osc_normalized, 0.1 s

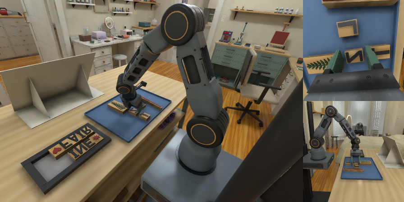R 439 -75 887, 4 -42 -91, -99 -10 0, 58. Base. Camera 29 413 1351, 45 -71 -55, -81 -58 8

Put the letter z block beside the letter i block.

[0.004, 0.003, -0.012, 0.000, 0.000, 0.000, -0.23, 0.000, 0.000, 0.000]
